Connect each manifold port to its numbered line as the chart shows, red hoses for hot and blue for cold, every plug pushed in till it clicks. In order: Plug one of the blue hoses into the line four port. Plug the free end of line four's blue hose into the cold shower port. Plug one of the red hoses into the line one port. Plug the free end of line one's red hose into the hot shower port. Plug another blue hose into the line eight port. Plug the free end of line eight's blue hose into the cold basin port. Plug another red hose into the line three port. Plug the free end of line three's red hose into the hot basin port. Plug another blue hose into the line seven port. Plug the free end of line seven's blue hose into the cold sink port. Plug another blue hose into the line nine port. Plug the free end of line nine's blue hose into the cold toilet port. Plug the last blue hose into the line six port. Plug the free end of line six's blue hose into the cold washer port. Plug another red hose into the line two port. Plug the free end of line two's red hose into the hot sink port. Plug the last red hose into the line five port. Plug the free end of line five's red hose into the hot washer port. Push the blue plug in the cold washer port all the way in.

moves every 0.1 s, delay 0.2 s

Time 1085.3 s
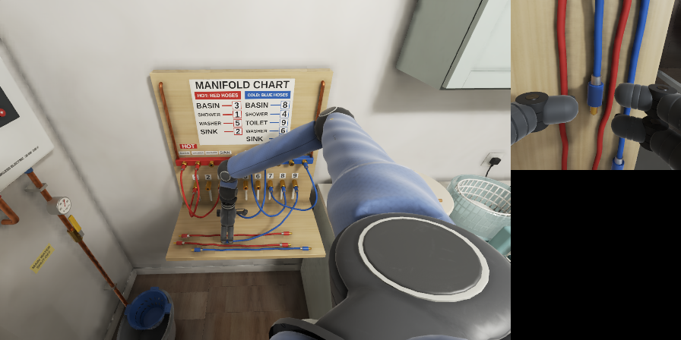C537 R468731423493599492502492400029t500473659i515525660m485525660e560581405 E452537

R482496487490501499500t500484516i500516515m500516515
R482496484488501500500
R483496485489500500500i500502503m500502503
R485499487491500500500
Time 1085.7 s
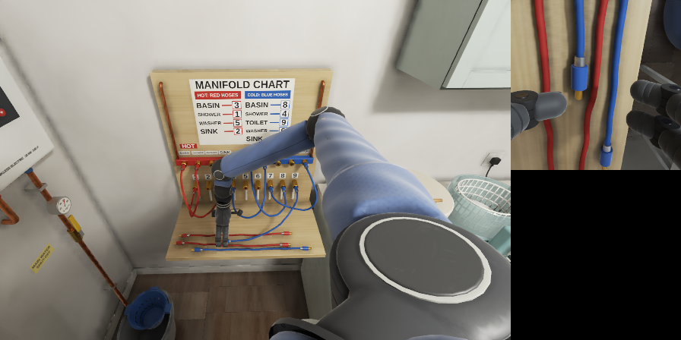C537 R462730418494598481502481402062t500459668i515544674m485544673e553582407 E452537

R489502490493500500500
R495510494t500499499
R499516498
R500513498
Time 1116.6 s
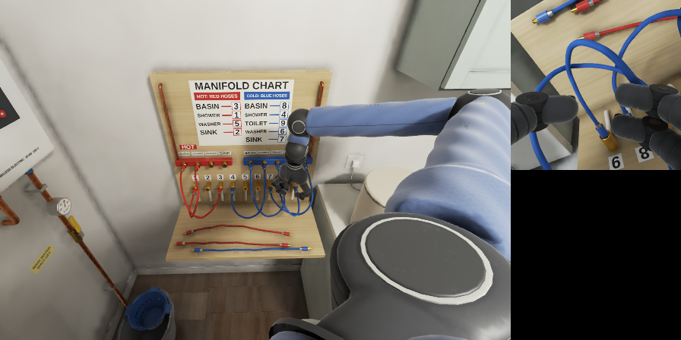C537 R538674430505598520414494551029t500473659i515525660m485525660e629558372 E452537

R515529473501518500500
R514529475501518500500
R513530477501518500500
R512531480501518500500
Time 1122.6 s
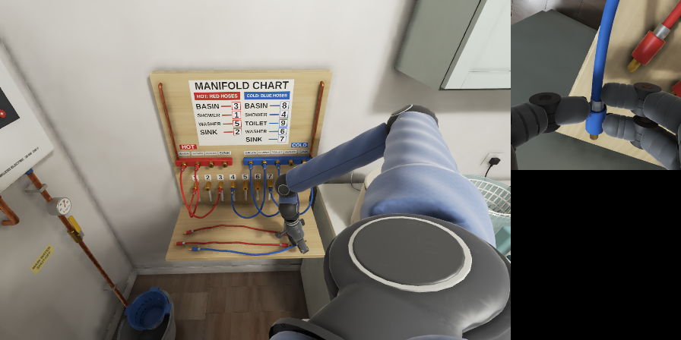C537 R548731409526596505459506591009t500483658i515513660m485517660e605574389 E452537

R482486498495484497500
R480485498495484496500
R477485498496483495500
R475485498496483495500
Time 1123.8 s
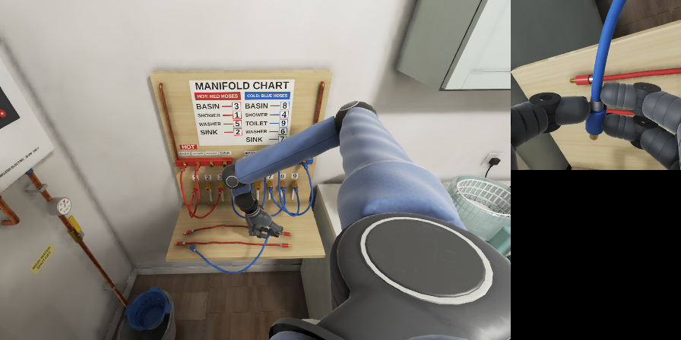C537 R514712409539592510413533536009t500484658i515513660m485517660e573576403 E452537

R454481499498487493500t500513493i500489495m500488494e429476511
R450481498499486493500t500514492i500488494m500487493e424474508
R451482499499487493500t500513493i500489494m500488494
R456482505499488493500t500514492i500488494m500487493e429470498
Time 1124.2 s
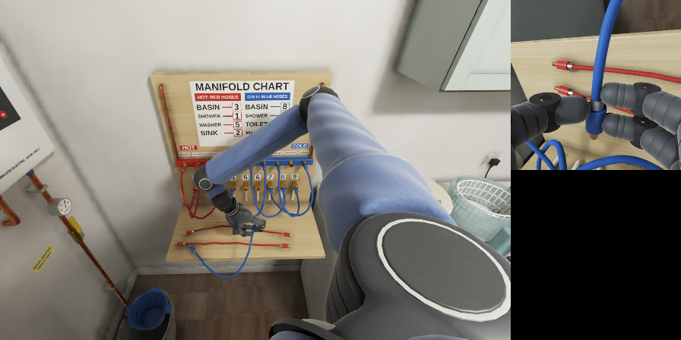C537 R496706410544588516411542517009t500483658i515513660m485517661e547567409 E452537

R464485515499490495500t500513493i500489494m500488494e431461493
R483494531500494497500t500511494i500491495m500490495e464477495
R505502543500498499500t500512493i500490494m500489494e501498500
R515503549t500511494i500491495m500490495e518508503
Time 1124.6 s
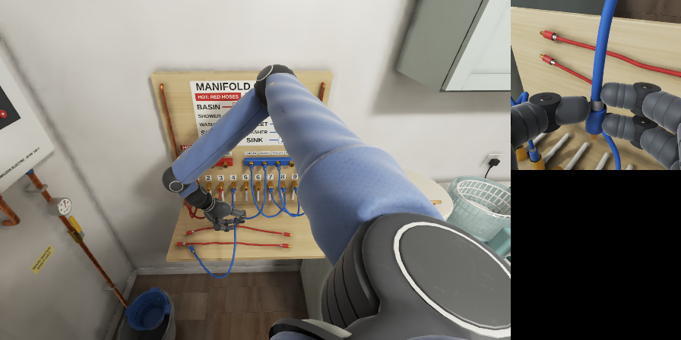C537 R479699416549584523413550501009t500483658i515513660m485517661e516552409 E452537

R517505549t500512493i500490494m500489494e519511503
R517505548t500514492i500488494m500487493
R517503546
R524503541
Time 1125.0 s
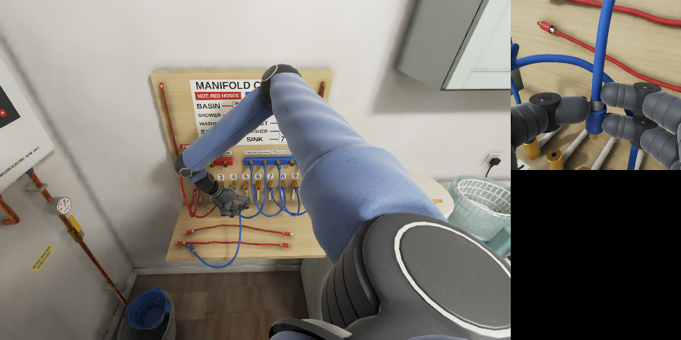C537 R484702437549584522414550501009t500483658i515513660m485517661e518553409 E452537

R532504535
R535504528
R533502521e529513502
R525500514
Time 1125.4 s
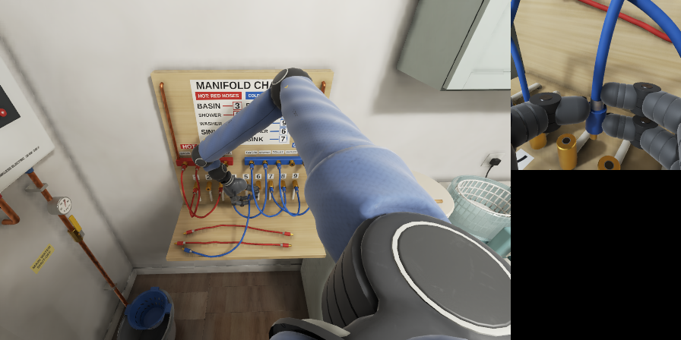C537 R496704455549584522414550501009t500484658i515513660m485517661e527555410 E452537

R516500508t500511494i500490495m500489495
R506498503t500510495i500491496m500490496
Rt500512494i500490495m500489495
Rt500513493i500489494m500488494
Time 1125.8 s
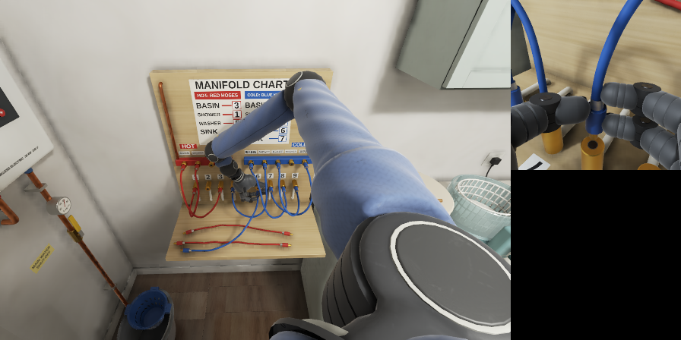C537 R505704461549584523413550501009t500483658i515513660m485517661e535557410 E452537

Rt500515491i500487493m500487493
hold
hold
hold
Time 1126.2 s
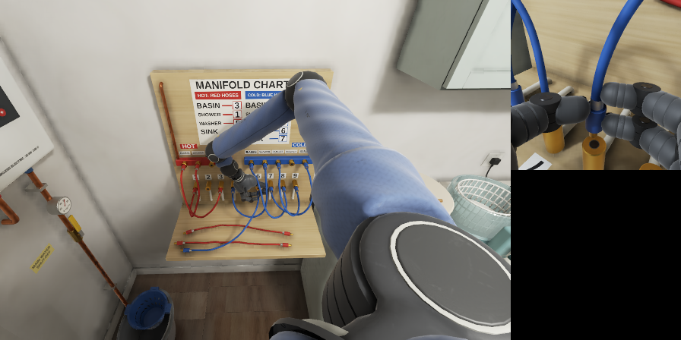C537 R505704461549584523414550501008t500484659i515513660m485516661e536557410 E452537

Rt500513493i500489494m500489494
R500498500501499500500t500511494i500491495m500490495
R500499504502497501500t500512493i500490495m500489494
R500499507502496501500t500514492i500489494m500488494
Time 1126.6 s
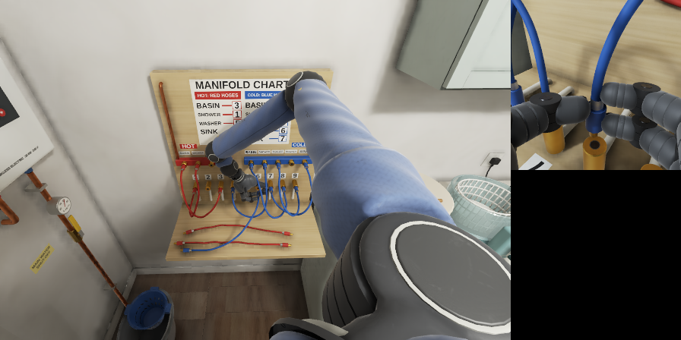C537 R505704462549584523414550501008t500484659i515513660m485516661e536557410 E452537

R500498507t500515491i500487493m500487493
R500498506
R500498505
R500498503
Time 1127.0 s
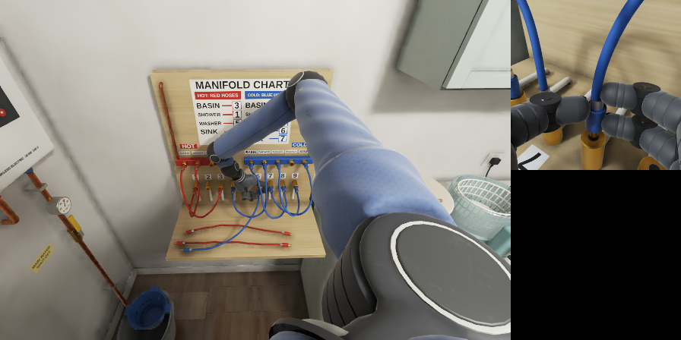C537 R505705465548583528413550499008t500484659i515513660m485516661e537557410 E452537

Re505516499
Re505516500
R500498500
Re501513500
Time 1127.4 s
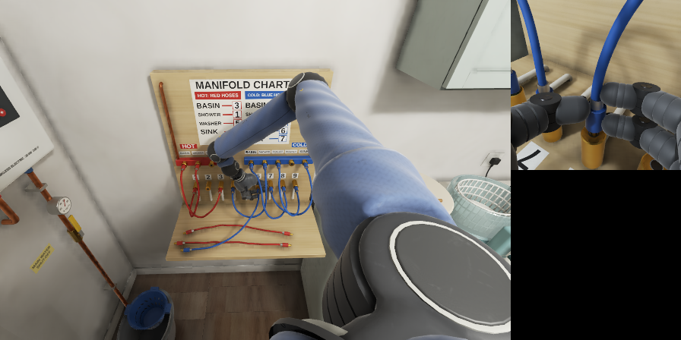C537 R505705466547583529413550499009t500483659i515512660m485516661e537558410 E452537

Re502512499
hold
hold
hold
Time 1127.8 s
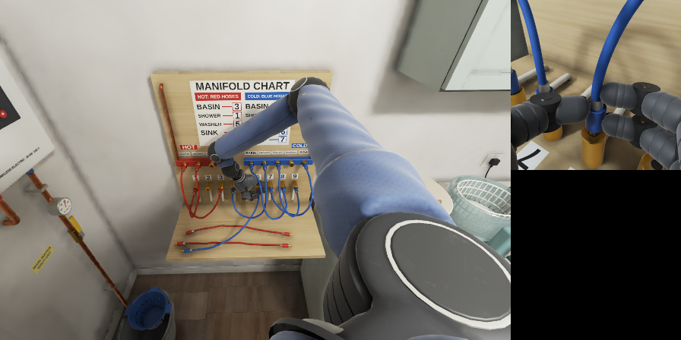C537 R505707466547583529413550499008t500484659i515512660m485517661e539562410 E452537

R500495499
R500495501
R500497503
R500497505
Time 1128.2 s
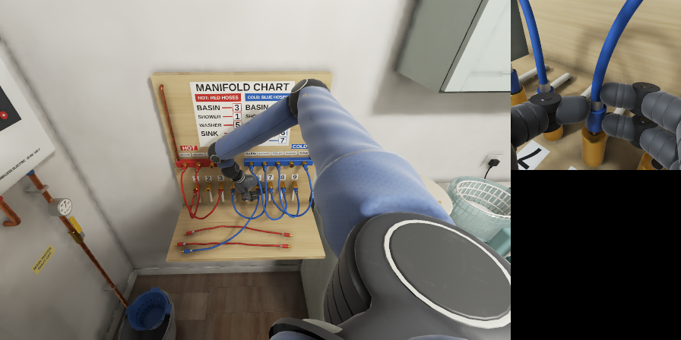C537 R505707466547583529413550499008t500484659i515512660m485517661e539562410 E452537

R500497506
R499497507
R499497508
R499497509
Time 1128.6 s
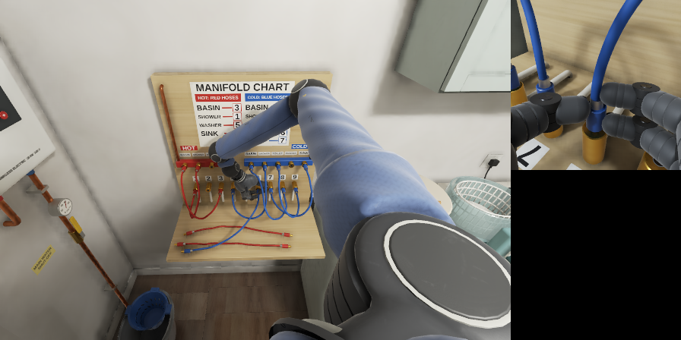C537 R505707468547583529413549499008t500484659i515512660m485517661e539563410 E452537

R500497510
R500497510
R500498499500500500500
hold
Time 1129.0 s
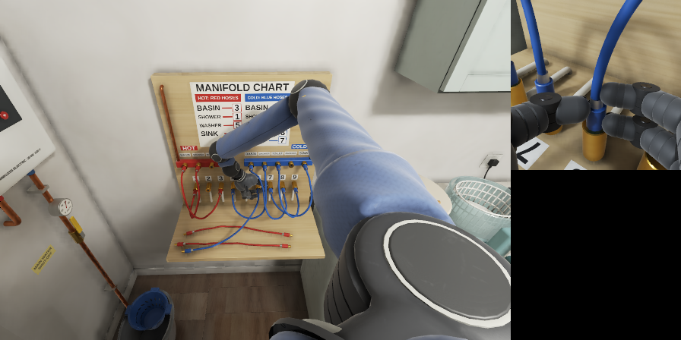C537 R505707470547583530413549499009t500484659i515512660m485517661e539563411 E452537

hold
R500498500
hold
hold
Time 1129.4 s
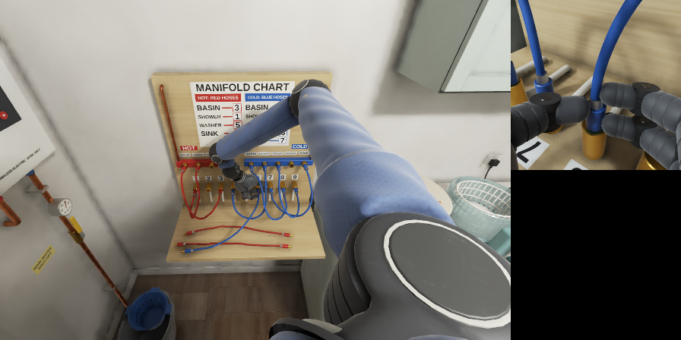C537 R505707469546582533413549500008t500483659i515512660m485517661e540563410 E452537

hold
R500497499
R500496498t500512493i500491495m500489494
Rt500502497i500501498m500498497
R500496497t500492500i500510499m500506498
Rt500489501i500511500m500508499
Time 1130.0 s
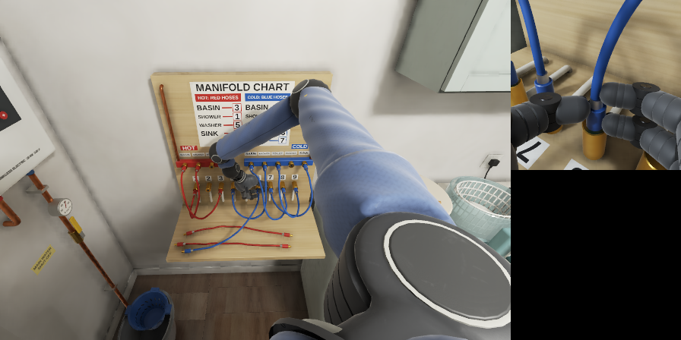C537 R505707469546582533413549500009t500483659i515512660m485517661e540563410 E452537

R500496496t500489500i500511500m500509500
R499495492t500495500i500506501m500505501
R496493488t500499499
R486494480496502500500t500501500
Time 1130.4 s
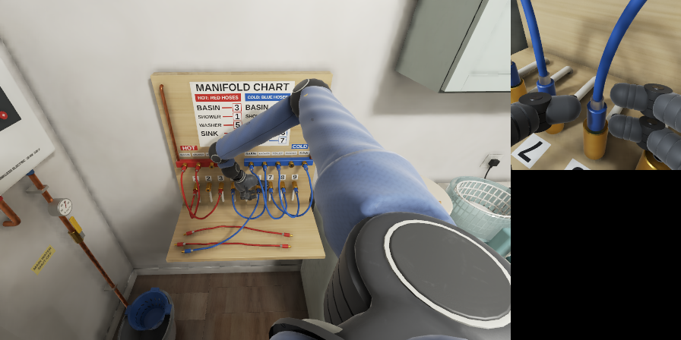C537 R505706468546583532413549500027t500474659i515523660m485524660e540562410 E452537

R476496472495503500500t500508500i500496500m500496500
R468496467495503499500t500512500i500488500m500488500e469504500
R465496462495503499500t500503499i500497499m500497499e467503499
R470495456496503499500t500499500i500498500m500498500e475504499
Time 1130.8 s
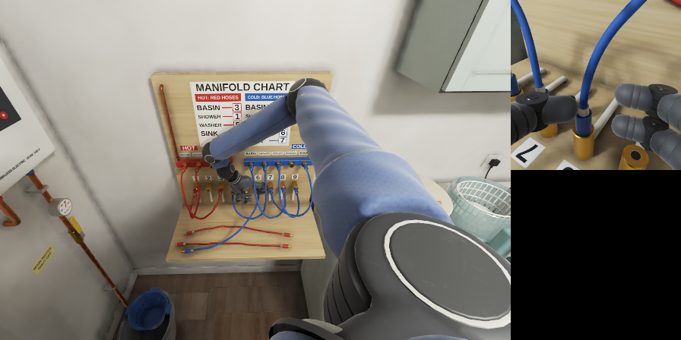C537 R499705460548584527413549500028t500475659i515525660m485525660e536562410 E452537

R478494452t500500501i500495500m500495500e482499498
R483493450i500495500m500495500e479491499
R485492448t500504500i500495500m500495500e479487497
R486494447499500500500t500501499i500499499m500499499e478489498
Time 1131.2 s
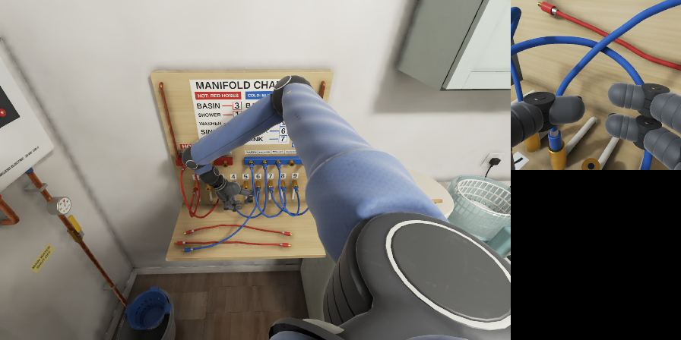C537 R486702442549584522414550500017t500479659i515518660m485519660e527560410 E452537

R485493448t500506497i500495498m500495498e474486497
R483497453498497500500t500502500i500499500m500499500e477494497
R480500461498492502500t500502499i500498499m500498499e483501498
R479507475497488503500t500505497i500496498m500495498e488505498
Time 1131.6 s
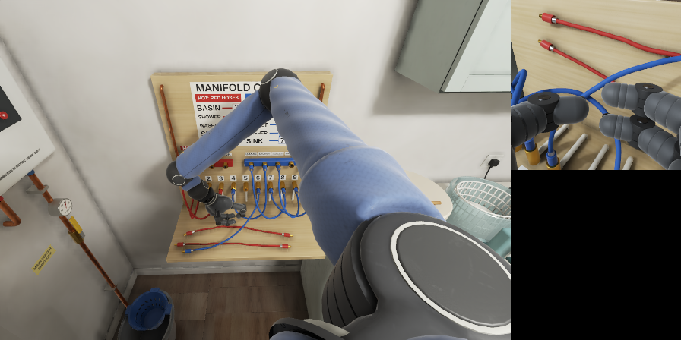C537 R479701420548585522413550500008t500483658i515513659m485514659e516555409 E452537

R479511487497484504500t500495501i500506501m500506501e495505500
R480511494497483505500t500488502i500514502m500514502e499504500
R480511495497483505500t500487503i500514502m500514502
R480511495496482505500t500492501
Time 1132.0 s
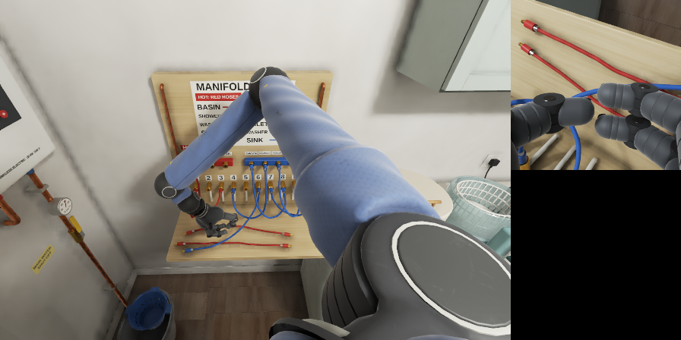C537 R470703409541587527413546482002t500486656i515511658m485511658e511554408 E452537

R480511495496482505500
R480511494496482504500e515516503
R479511494496483504500e519522503
R479512494495483504500e521524502
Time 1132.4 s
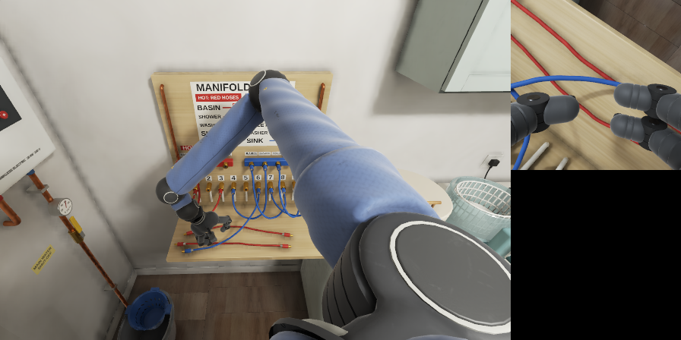C537 R460709407527591531418539457028t500474659i515525660m485524660e511556408 E452537

R479512494495482504500e519521502
R480512495496482503500e514518501
R478511494495482503500e515522500
R478511494495483502500e511518500
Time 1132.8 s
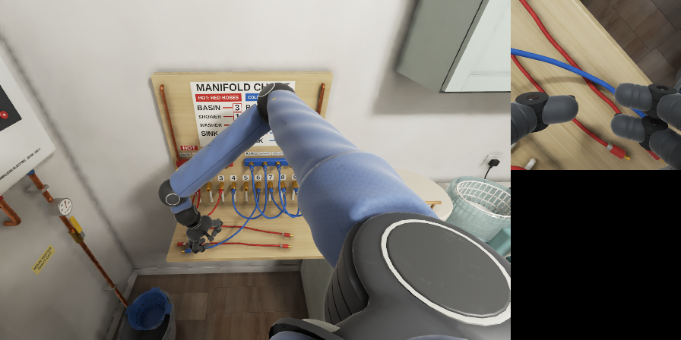C537 R450715405515594529432531434029t500473659i515525660m485525660e517565409 E452537

R479512495495483502500e503511499
R479511496495482502500
R480511496495482501500
R481510497494483501500
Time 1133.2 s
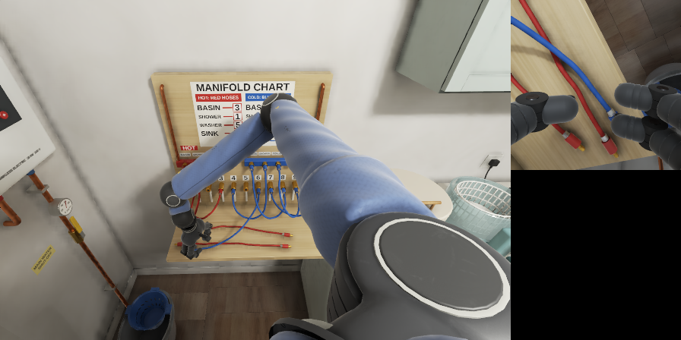C537 R440721403505597525451524416029t500473659i515525660m485525660e518572409 E452537

R482509498494483501500
R484508502494482501500
R485507504494482501500e494501499
R487506507494483500500
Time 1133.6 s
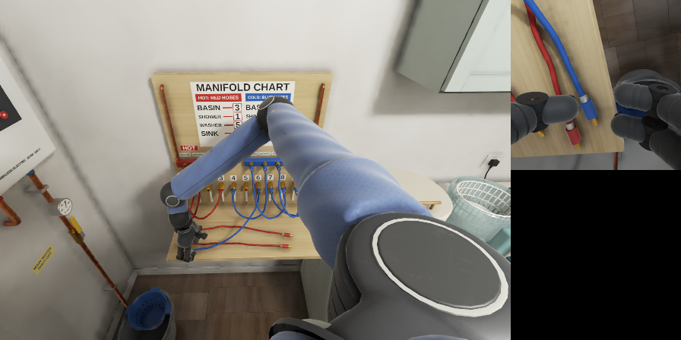C537 R431727402499599517476516404029t500473659i515525660m485525660e516574408 E452537

R490505510494484500500
R494503513495485500500e501508499
R496501513495487500500e505513499
R498500511496491500500
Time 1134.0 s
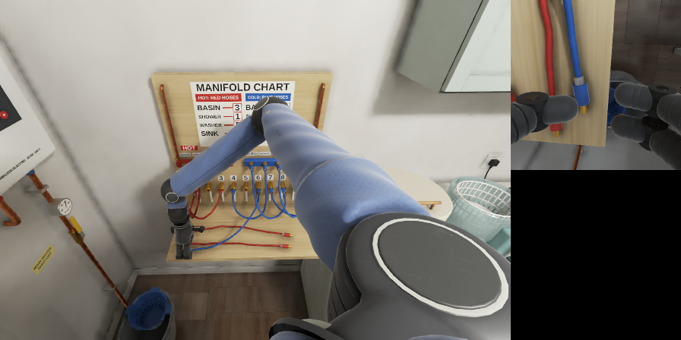C537 R425731406496600506502506400029t500473659i515525660m485525660e513574407 E452537

R500500508497494500500
R500499504499496500500
hold
hold
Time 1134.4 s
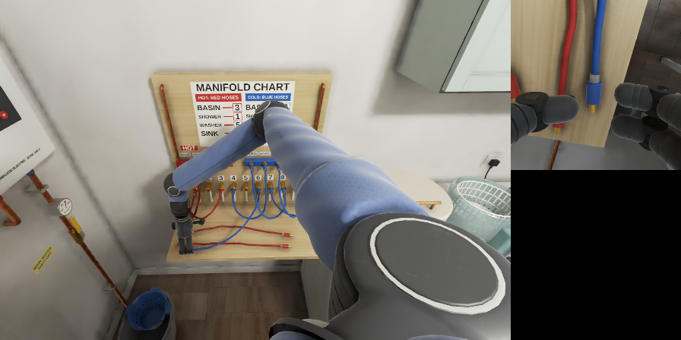C537 R424732411496600499518500402029t500473659i515525660m485525660e514577407 E452537

hold
hold
R501499498
R501501498
hold
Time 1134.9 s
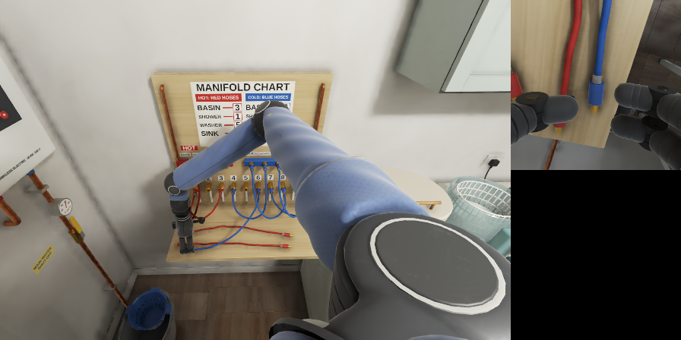C537 R424732411496600499519500402029t500473659i515525660m485525660e514577407 E452537

hold
hold
R500509499500502502500t500503500i500499500m500499500
R500519500500504503500t500505499i500497499m500497499
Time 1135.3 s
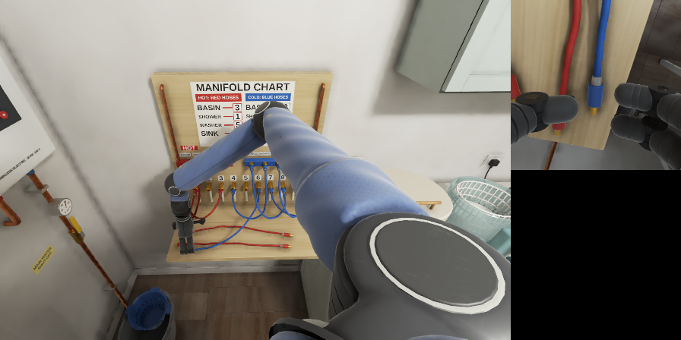C537 R425732411496600499519500402029t500473659i515525660m485525660e514577407 E452537

R501520500500503502500t500503500i500497500m500497500
R500516500t500503499i500498499m500498499
R500515499t500505497i500496498m500496498
R501515498t500499500i500499500m500499500
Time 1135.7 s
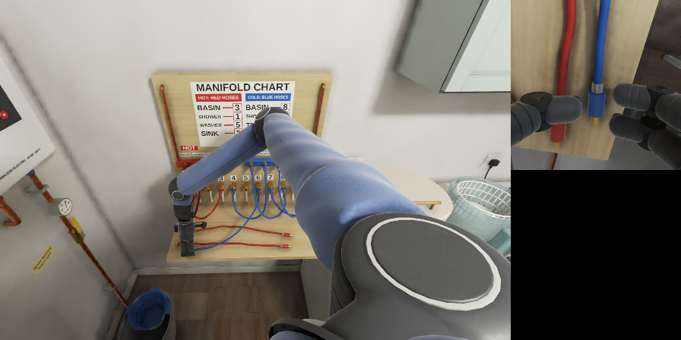C537 R424739411493600499515500401023t500477658i515523660m485523660e514582406 E452537

R500510498t500501499i500497499m500497499
R500505498t500497502i500501501m500501501
hold
Rt500497503
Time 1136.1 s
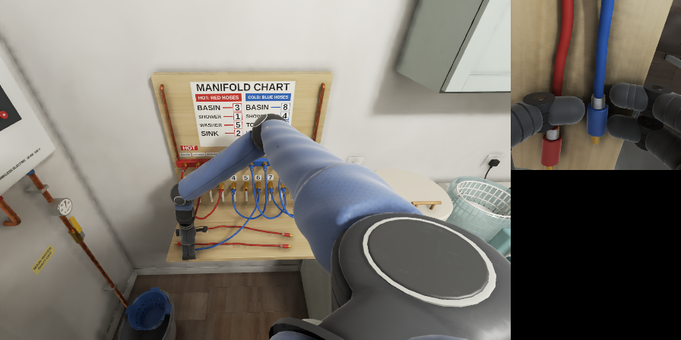C537 R424746411493600499515500401019t500479657i515521659m485520659e513586405 E452537

Rt500497503
Rt500502502i500496500m500496500
Rt500504501
Ri500496500m500495500
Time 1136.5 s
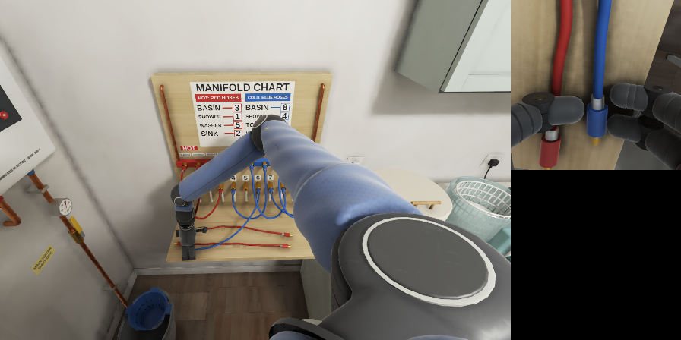C537 R424746412493600500515501401020t500478658i515521660m485521660e512587406 E452537

Rt500501500i500495500m500501500
Rt500499500m500501500
Ri500495500
Rt500502499i500499499m500497499
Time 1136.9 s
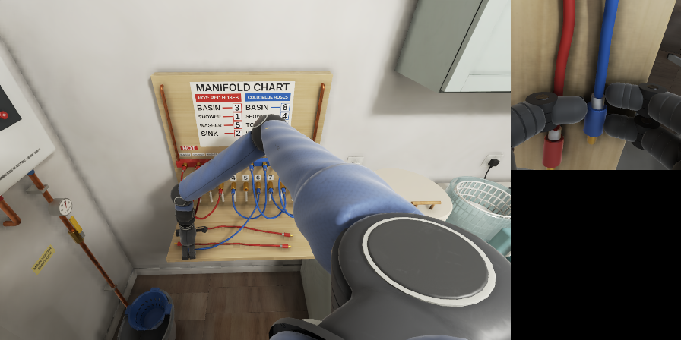C537 R424746412493600500515501401014t500481658i515516660m485518660e512587406 E452537

Rt500508497i500495497m500492497
Rt500513494i500491495m500488495
Rt500514494i500490495m500489495
R501501497m500489495
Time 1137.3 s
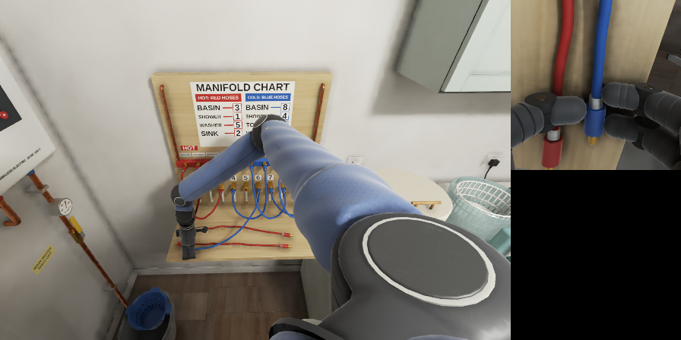C537 R424746412493600500515501401012t500481657i515514659m485517660e512587406 E452537

Rt500513494i500490495
hold
hold
hold
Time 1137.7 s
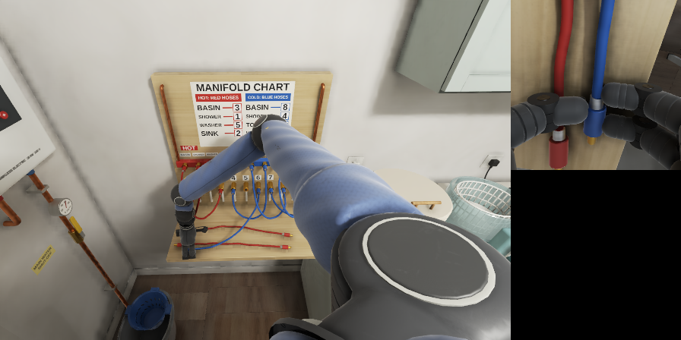C537 R424746412493600500515501401010t500482657i515513659m485516659e513587405 E452537

hold
R501498497
R501494497
R501487497
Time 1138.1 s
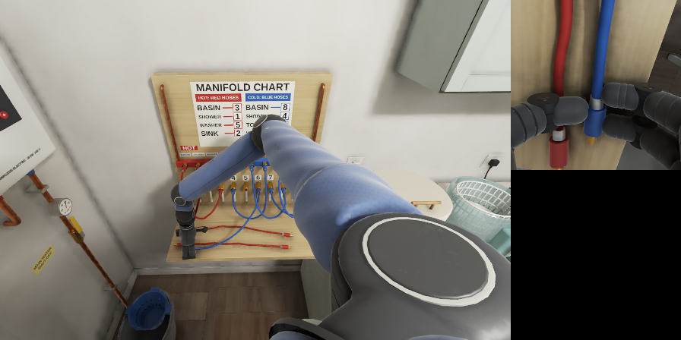C537 R424746412493600500515501401010t500482657i515513659m485516660e513587405 E452537

R502480497500501500500e505488503
R513478493500505500500
R527478487501509500500
R538477485502513500500
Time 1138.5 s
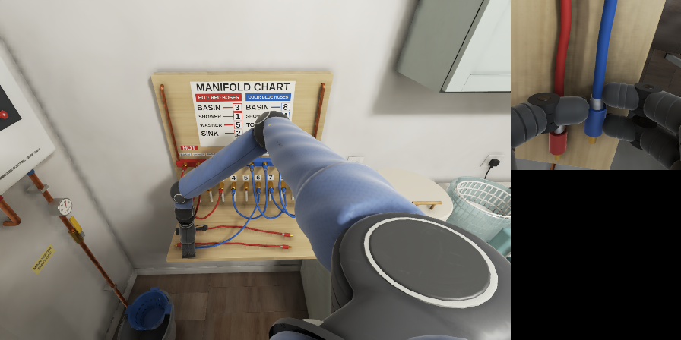C537 R425741411493600500514501401010t500483657i515514659m485516660e515583406 E452537

R542473487502515500500
R544470490501516500500e546484503
R544469493501516500500
R543469496500516499500
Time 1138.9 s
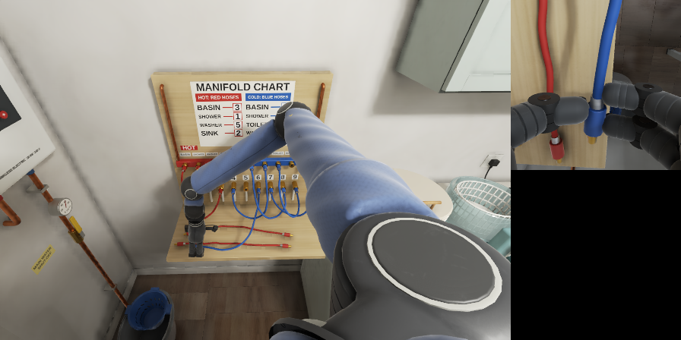C537 R440731406493600504496504400010t500483657i515514660m485516660e533578409 E452537

R543468500499517498500
R542467503499517499500
R541466506499516499500e546484493
R542466507499516499500e545484491
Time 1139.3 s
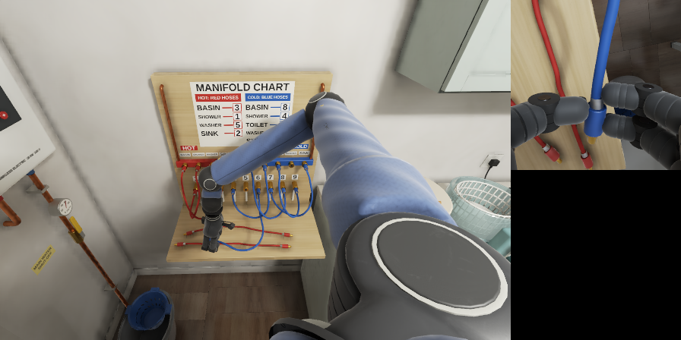C537 R459717404494600507471505404010t500483657i515514660m485516660e554570408 E452537

R541465509499516499500e545486488
R541465510499516499500e545487487
R541465511498516499500
R540466511498516499500
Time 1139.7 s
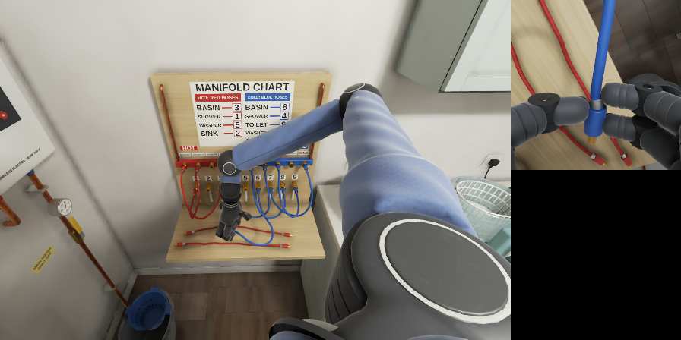C537 R477702408495600507448504415010t500483657i515514660m485516660e576563403 E452537

R540466513499516498500
R540467514499516498500e538494481
R541468514498517499500e537495480
R541469516498517499500
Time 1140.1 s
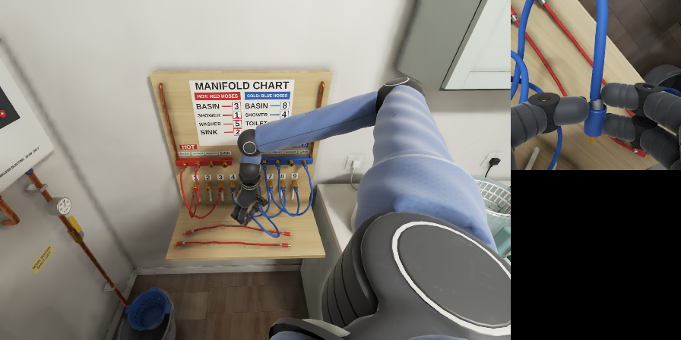C537 R495686413497600506429502430010t500483657i515514660m485516660e596558395 E452537

R542470517499517499500
R542471518499517499500
R541472521499517499500
R541475524499517499500
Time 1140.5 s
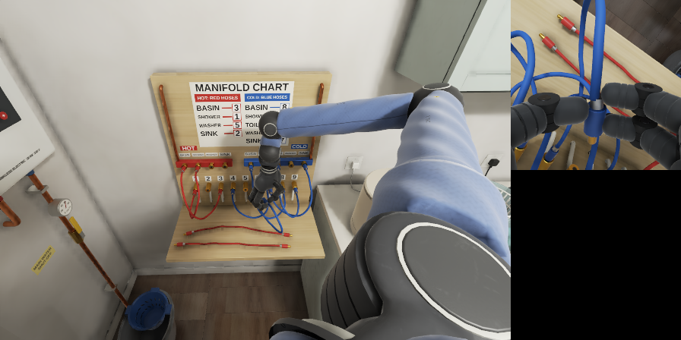C537 R514674421499600505413501451010t500483657i515514660m485516660e614559385 E452537

R539479525499516499500
R529485520499512499500
R518491515499508499500
R512494513500506499500
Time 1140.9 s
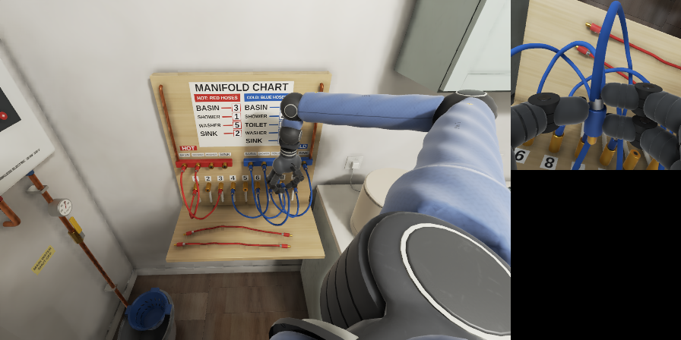C537 R532664431499600503403500475010t500483657i515514660m485516660e624560376 E452537

R512494512500505499500
R513494512500505500500
R512498519500505500500
R511507533500505499500
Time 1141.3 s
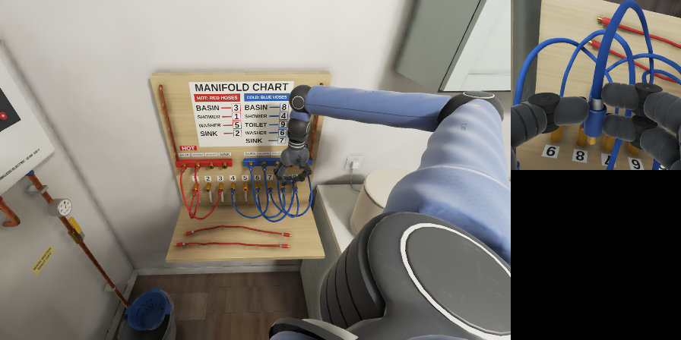C537 R539661438500600502401500485010t500483657i515514660m485516660e626560375 E452537

R507513542501504499500
R502515540
R500513530501500500500
R499508519
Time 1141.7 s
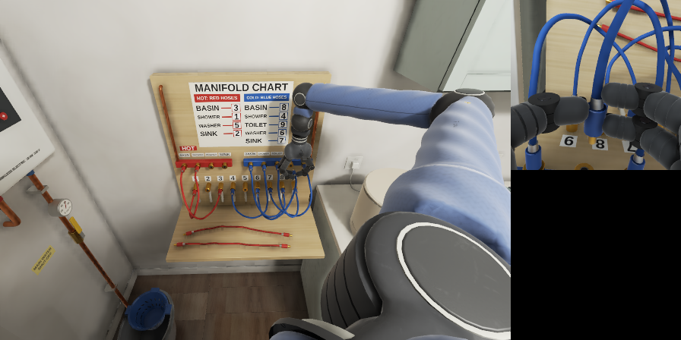C537 R543664452500600501400500492010t500483657i515514660m485516660e621559379 E452537

R500503510
R500500503
hold
hold
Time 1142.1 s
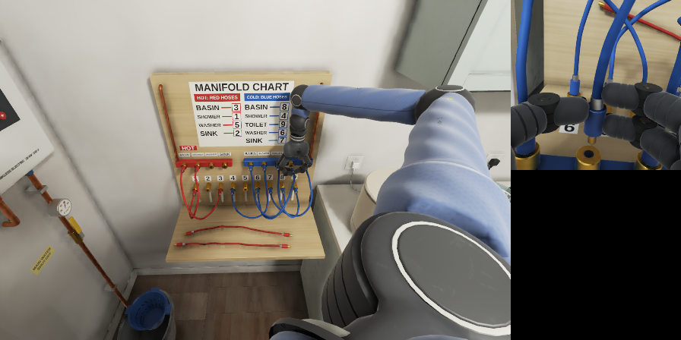C537 R544669462500600501400500493010t500483657i515514660m485516660e616559382 E452537

hold
hold
R499498498
hold
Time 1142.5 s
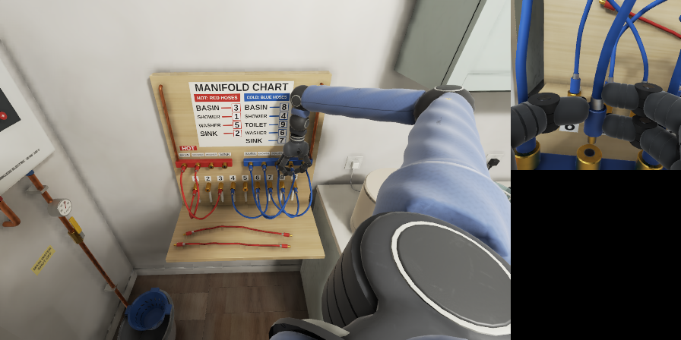C537 R543669462500600502400500492010t500483657i515514660m485516660e615559383 E452537

hold
hold
R500499502502501501500
R501500505503501501500
